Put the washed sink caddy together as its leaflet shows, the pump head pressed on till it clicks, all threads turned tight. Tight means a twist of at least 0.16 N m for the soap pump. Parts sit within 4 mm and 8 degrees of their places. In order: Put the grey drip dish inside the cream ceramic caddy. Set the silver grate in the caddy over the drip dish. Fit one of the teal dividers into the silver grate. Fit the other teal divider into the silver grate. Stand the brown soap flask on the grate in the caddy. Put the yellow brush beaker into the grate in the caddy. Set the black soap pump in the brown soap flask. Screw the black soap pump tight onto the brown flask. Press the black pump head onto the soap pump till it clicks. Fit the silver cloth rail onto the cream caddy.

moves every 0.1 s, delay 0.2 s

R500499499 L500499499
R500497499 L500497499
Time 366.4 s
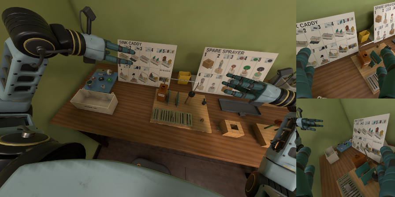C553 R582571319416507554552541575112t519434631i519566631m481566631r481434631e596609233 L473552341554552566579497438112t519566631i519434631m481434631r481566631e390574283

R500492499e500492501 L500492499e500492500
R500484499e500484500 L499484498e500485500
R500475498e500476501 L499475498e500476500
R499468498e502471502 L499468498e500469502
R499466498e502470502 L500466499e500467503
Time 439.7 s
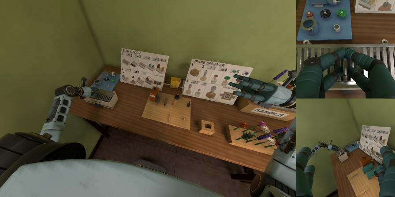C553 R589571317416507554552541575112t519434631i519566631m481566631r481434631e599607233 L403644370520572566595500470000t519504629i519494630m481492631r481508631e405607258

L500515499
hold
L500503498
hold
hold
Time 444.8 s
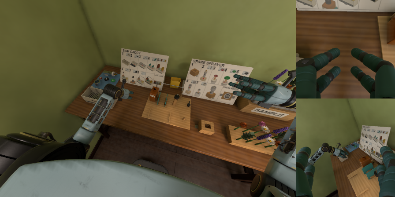C553 R589571317416507554552541575112t519434631i519566631m481566631r481434631e599607233 L470644362517580557596501471017t519517631i519483631m481483631r481517631e429618264

L571501487505500498500e539505501
L571503487505500498500e540503501
L571504487505500498500e540501502
L570506487505500498500e542498501
L570507487505500498500e543496501
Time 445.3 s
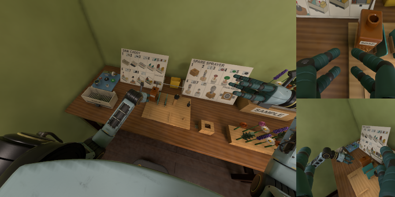C553 R588571317416507554552541575112t519434631i519566631m481566631r481434631e599607233 L499644357518576562596500472017t519517631i519483631m481483631r481517631e445620264

L567507487e541494502
L561507488504501499500e536493505
L550505489503501499500e525492510
L537504492503500499500e516493511
L523503495
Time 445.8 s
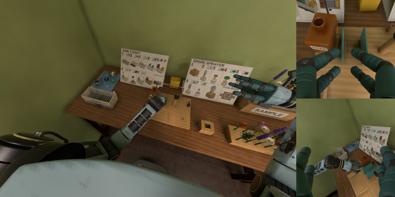C553 R588571317416507554552541575112t519434631i519566631m481566631r481434631e598607233 L526647353519572567596501472017t519517631i519483631m481483631r481517631e460618265

L511502497
hold
hold
hold
hold
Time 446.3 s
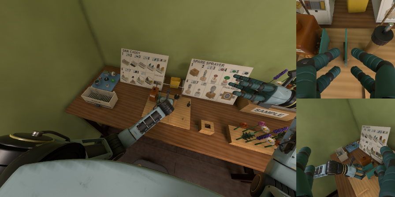C553 R588571317416507554552541575112t519434631i519566631m481566631r481434631e598607233 L534648351519571568596501473017t519517631i519483631m481483631r481517631e463616267

hold
hold
L498499500
L497500500
hold
L497500500
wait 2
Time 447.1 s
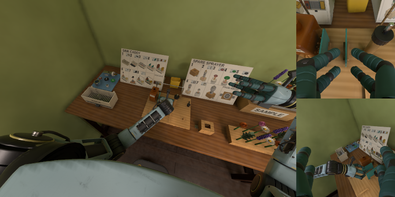C553 R588571317416507554552541575112t519434631i519566631m481566631r481434631e598607233 L534649352519571568596501473017t519517631i519483631m481483631r481517631e463616267

hold
L499513499500500499500
L500526498
L499534498
L499533498
L499523498
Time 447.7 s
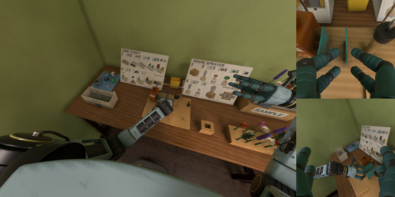C553 R588571317416507554552541575112t519434631i519566631m481566631r481434631e598607233 L534653352519571568596500473017t519517631i519483631m481483631r481517631e463617266

hold
L499504499
Lt500495500i500505500m500504500r500494500
hold
Lt500495500i500505500m500504500
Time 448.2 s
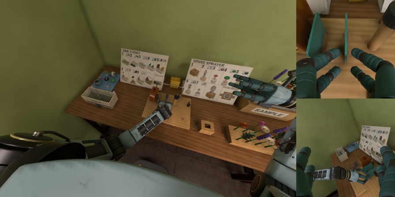C553 R588571317416507554552541575112t519434631i519566631m481566631r481434631e598607233 L534661351519571568596500473017t519517631i519483631m481483631r481517631e463617266

Lt500495500i500505500m500504500r500494500
Lt500495500i500505500m500504500r500494500
Lt500495500i500505500m500504500r500494500
Lt500495500i500506500m500504500r500495500
Lt500501500i500501500m500504501
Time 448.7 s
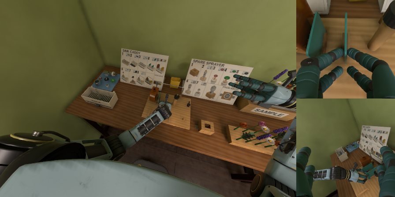C553 R588571317416507554552541575112t519434631i519566631m481566631r481434631e598607233 L534661351519571568596500473002t519509631i519490631m481489631r481508631e463617266

Lt500501499m500504500
Lt500497499i500504498m500501499r500498499
Lt500491497i500511495m500508496r500491495
Lt500487495i500518492m500514492r500484491
Lt500485493i500522489m500519490r500480489
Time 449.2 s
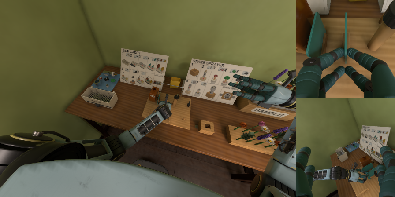C553 R588571317416507554552541575112t519434631i519566631m481566631r481434631e598607233 L534661351519571568596500473001t519508631i519491632m481492631r481506632e463617266

Li500522488
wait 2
L499496499
L499491499
L498478499e497500503
L497465499
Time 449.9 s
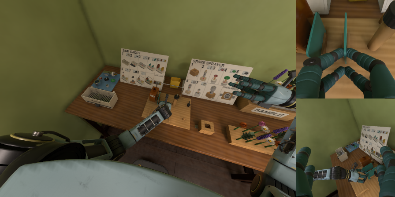C553 R588571317416507554552541575112t519434631i519566631m481566631r481434631e598607233 L534660351520571568596500473000t519506631i519492632m481493630r481504631e463617266

L488452500
L478445500501500500500
L467441500502500500500e480504500
L460440500
L454444500503500499500
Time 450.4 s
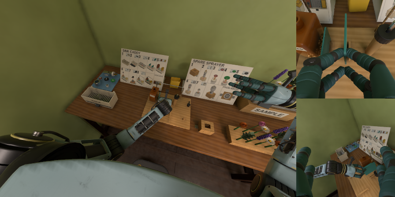C553 R588571317416507554552541575112t519434631i519566631m481566631r481434631e598607233 L530645351520570568596500472000t519506631i519492632m481493630r481504631e459618266

L449451500
L443463500e466504497
L437473500502500500500e460503495
L430484501503500500500e453502489
L426491501e448500483
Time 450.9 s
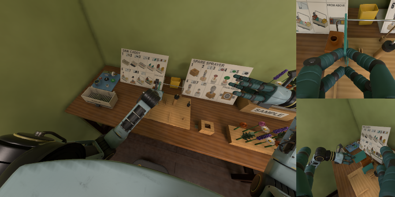C553 R588571317416507554552541575112t519434631i519566631m481566631r481434631e598607233 L511625352521568570596499472000t519506631i519492632m481493630r481504631e447619265

L423496501503500500500e446497479
L423498500e446493477
L422499500502500500500e446489475
L423499501502500500500e448485473
L423499501503500500500e451482472
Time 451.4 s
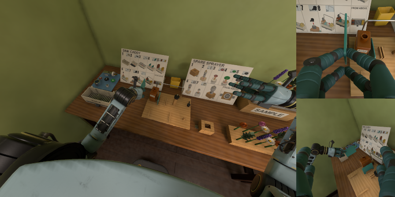C553 R589571317416507554552541575112t519434631i519566631m481566631r481434631e599607233 L482622352522566572596499471000t519506631i519492632m481493630r481504631e426618257

L423499501e455480471
L423499500503499500500e459478471
L423500500e464476471
L425504500502499500500
L427511500502500500500
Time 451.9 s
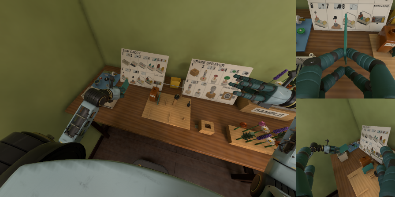C553 R589571317416507554552541575112t519434631i519566631m481566631r481434631e599607233 L452622353523564574596499471000t519506631i519492632m481493630r481504631e408610245

L432521500503500500500
L437529500
L445534500503499500500
L453535499
L464530499
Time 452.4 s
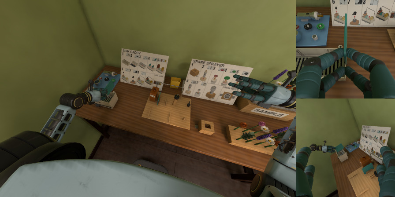C553 R589571317416507554552541575112t519434631i519566631m481566631r481434631e599607233 L425630353524562575596499470000t519506631i519492632m481493630r481504631e400603236

L475522499501499500500
L485513499
hold
L497502498
hold
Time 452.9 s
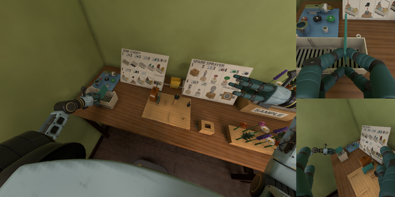C553 R589571317416507554552541575112t519434631i519566631m481566631r481434631e599607233 L413640354523560576596500471000t519506631i519492632m481493630r481504631e399601235

hold
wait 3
L501499499
L502499499
hold
hold
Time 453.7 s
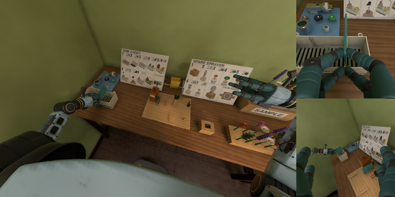C553 R589571317416507554552541575112t519434631i519566631m481566631r481434631e599607233 L412640353523560576596500471000t519506631i519492632m481493630r481504631e399601235

hold
hold
L501504498501500502500
L501508497501499504500
L501510497500499504500
L501510498499499502500e501502502
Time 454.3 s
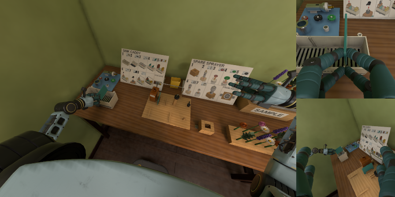C553 R589571317416507554552541575112t519434631i519566631m481566631r481434631e599607233 L413641353522560577596501472000t519506631i519492632m481493630r481504631e400602235

L501509499498500501500
L500509500498500501500
L500508500498499501500
L501506500498498501500
L501505500498500501500
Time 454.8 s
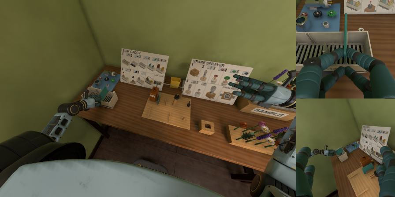C553 R589571317416507554552541575112t519434631i519566631m481566631r481434631e599607233 L413645353520562576596503472000t519506631i519492632m481493630r481504631e400602235

L500505500497503501500
L500508501496502501500
L500511502495500501500
L500514501496499501500
L501515500
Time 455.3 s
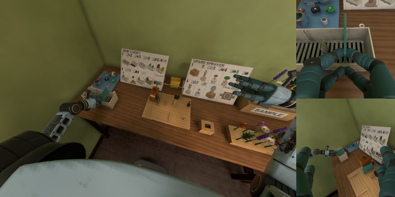C553 R589571317416507554552541575112t519434631i519566631m481566631r481434631e599607233 L413648354519566572596503471000t519506631i519492632m481493630r481504631e400603238

L501516499
L500516499
L500511499
hold
hold
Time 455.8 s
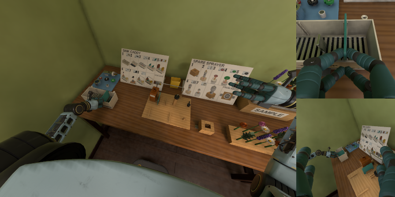C553 R589571317416507554552541575112t519434631i519566631m481566631r481434631e599607233 L413655354519568571596503472000t519506631i519492632m481493630r481504631e401604239

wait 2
Lt500490495i500517492m500513493r500486492
Lt500497499i500506498m500505498r500495498
Lt500501500i500499500m500499500r500501500
Lt500503500i500497500m500497500r500503500
Lt500505500i500495500m500495500r500505500
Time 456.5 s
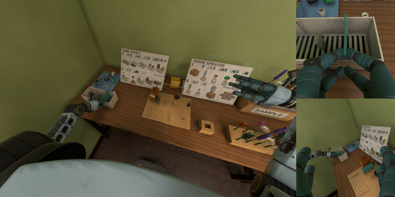C553 R589571317416507554552541575112t519434631i519566631m481566631r481434631e599607233 L414655354519568571596503472000t519507631i519491632m481492631r481504631e401604239

Lt500509499i500492499m500494500r500510500
Lt500507500i500494499
Li500497499m500496500r500507500
hold
hold
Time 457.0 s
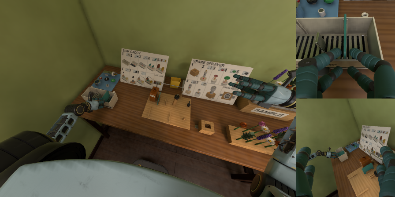C553 R589571317416507554552541575112t519434631i519566631m481566631r481434631e599607233 L414655354519568571596503472016t519516631i519484631m481486631r481514631e401604239

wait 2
L500497499t500501500i500499500m500499500r500501500
L500483499
L500467499
L504458499e491492499
L510459500500500500500e493494501
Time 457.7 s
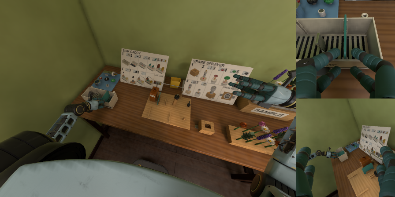C553 R589571317416507554552541575112t519434631i519566631m481566631r481434631e599607233 L414653354519568571596503472018t519517631i519483631m481484631r481516631e401603239

L526468500499500500500e500501504
L542478500e509509507
L557487500
L564493500
L567496500500500499500
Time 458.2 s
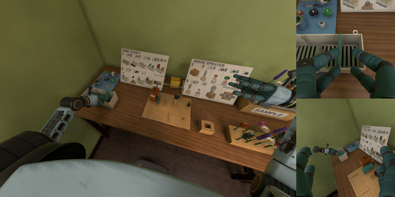C553 R589571317416507554552541575112t519434631i519566631m481566631r481434631e599607233 L422640354518569570596503472018t519517631i519483631m481483631r481517631e402604240

L567498500
L566498500499500499500e531520517
L565498500
L564498500
L564499500
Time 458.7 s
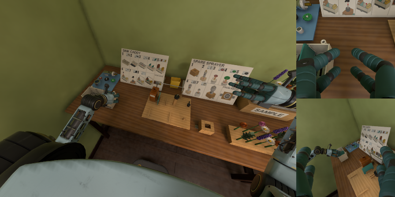C553 R589571317416507554552541575112t519434631i519566631m481566631r481434631e599607233 L449639355518569570596503472018t519517631i519483631m481483631r481517631e414613246

L565499500
L565499499500500499500e541513518
L565498499
L564498500499500499500
L564498500
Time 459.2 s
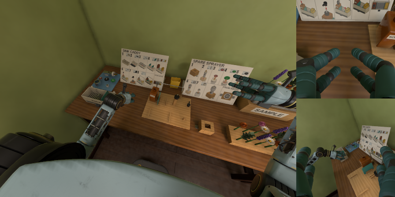C553 R589571317416507554552541575112t519434631i519566631m481566631r481434631e599607233 L472639355518569570596502473018t519517631i519483631m481483631r481517631e427619251

L565499500
L567499499e545499517
L568500499500501499500e545496518
L565504499e542494516
L556509499499501499500e537494513
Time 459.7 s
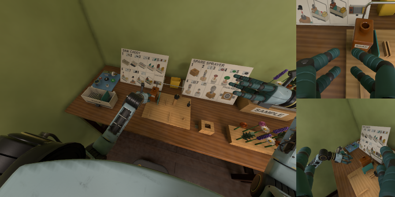C553 R588571317416507554552541575112t519434631i519566631m481566631r481434631e599607233 L501639355518570569596502473018t519517631i519483631m481483631r481517631e448620259

L539517499e525495508
L522523499e513497503
L509524498e504499500
L503519499
L501512499
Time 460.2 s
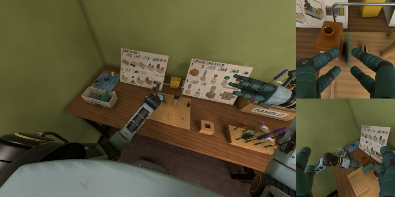C553 R588571317416507554552541575112t519434631i519566631m481566631r481434631e598607233 L519644356519571568596501473018t519517631i519483631m481483631r481517631e457619262

L500506499
hold
hold
hold
hold
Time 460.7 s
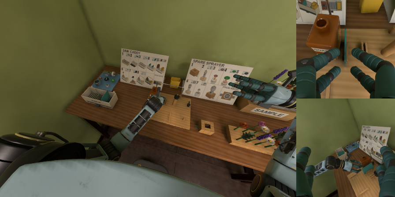C553 R588571317416507554552541575112t519434631i519566631m481566631r481434631e599607233 L520648355519571568596500472018t519517631i519483631m481483631r481517631e458619262

hold
hold
L497499499
hold
L497500500
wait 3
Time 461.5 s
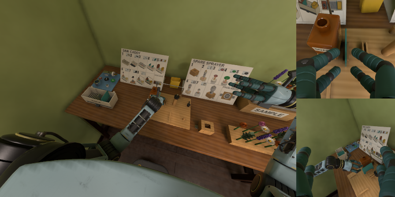C553 R588571317416507554552541575112t519434631i519566631m481566631r481434631e599607233 L519649356519571568596500472018t519517631i519483631m481483631r481517631e457619262

L499513499
L499526499
L499535499500499500500
L499533498
L499523498
hold
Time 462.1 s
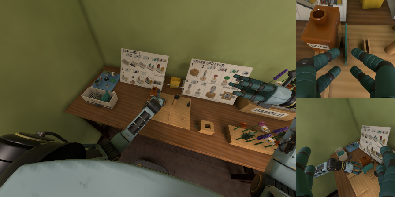C553 R588571317416507554552541575112t519434631i519566631m481566631r481434631e599607233 L519656356519571568596501473018t519517631i519483631m481483631r481517631e458619261

hold
Lt500494500i500505500m500504500r500495500
hold
Lt500494500i500505500m500504500r500495500
Lt500494500i500505500m500504500r500495500
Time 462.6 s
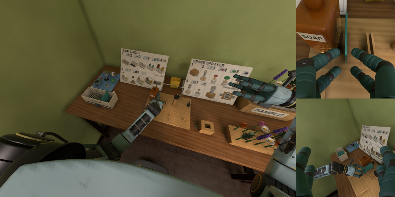C553 R588571317416507554552541575112t519434631i519566631m481566631r481434631e599607233 L519661355519571568596500473014t519515631i519485631m481485631r481515631e458619261

Lt500494500i500505500m500504500r500495500
Lt500494500i500505500m500504500r500495500
Lt500498500i500503500m500504500r500495500
Lt500500499i500500499m500504500r500496500
Lm500504500r500497500
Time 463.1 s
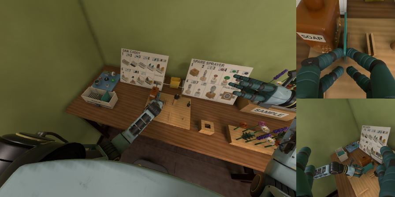C553 R588571317416507554552541575112t519434631i519566631m481566631r481434631e599607233 L520661355519571568596500473001t519507632i519490632m481490631r481508631e458619261

Lt500497499i500504499m500501500
Lt500492497i500511496m500507496r500491496
Lt500488495i500518492m500514492r500485491
Lt500486493i500521489m500518490r500481489
hold
L499497500r500483490
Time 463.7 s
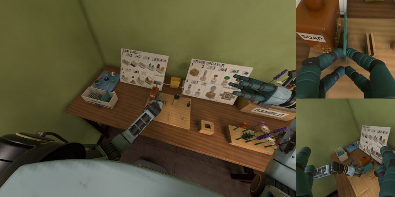C553 R588571317416507554552541575112t519434631i519566631m481566631r481434631e599607233 L519661355519571568596500473000t519506631i519491631m481493630r481504631e458619261

L499492500
L499479500e498500503
L500465499e499500503
L505453497e504498504
L512444495501500499500e512496505
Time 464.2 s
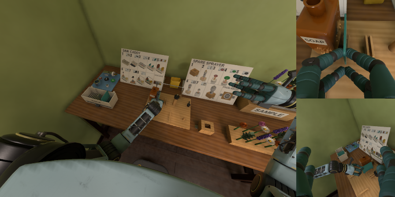C553 R588571317416507554552541575112t519434631i519566631m481566631r481434631e599607233 L520655356519571568596500473000t519505631i519491631m481493630r481504630e458619261

L519438493e513494512
L520437492e512493518
L512442493501500500500e508494518
L499451494502500500500
L480463496
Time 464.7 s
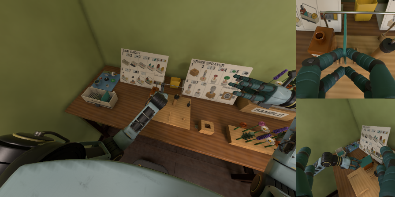C553 R588571317416507554552541575112t519434631i519566631m481566631r481434631e598607233 L526633353519570569596500473000t519505631i519491631m481493630r481504630e461617265

L463474498502500499500e485505494
L446485500e474508488
L435493501e464509485
L428497502502500500500
L425499503
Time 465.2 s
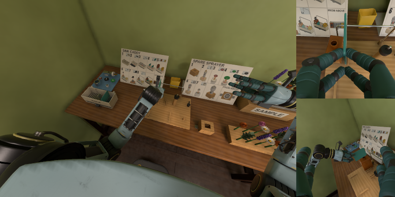C553 R588571317416507554552541575112t519434631i519566631m481566631r481434631e598607233 L514622353520568570596499473000t519505631i519491631m481493630r481504630e457618265

L424499503502500500500
L424500503502500500500e451499483
L424500502e451496483
L424499502502500500500e452494482
L424499502e455491481
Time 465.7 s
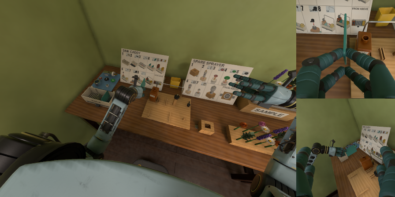C553 R589571317416507554552541575112t519434631i519566631m481566631r481434631e599607233 L483622354521567571596499472000t519505631i519491631m481493630r481504630e436620256

L425499503502499500500e458489481
L425499503502499500500
L425498502
L425498502502500500500
L425499502
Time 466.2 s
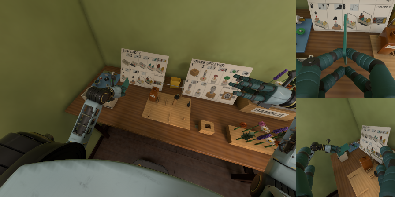C553 R589571317416507554552541575112t519434631i519566631m481566631r481434631e599607233 L453622356522565573596499472000t519505631i519491631m481493630r481504630e419616248

L425499503502500500500
L425499503502499500500
L425499502502499500500
L425500502502499500500
L426503502502499500500e480486499
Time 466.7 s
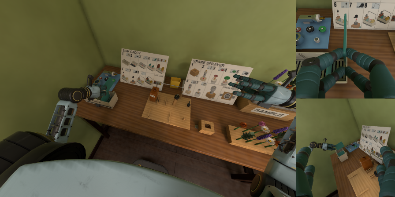C553 R589571317416507554552541575112t519434631i519566631m481566631r481434631e599607233 L423622357522563574596499472000t519505631i519491631m481493630r481504630e408610243

L428508503502499500500
L434517505502500500500
L443526506502500500500
L453534507
L463538507502499501500
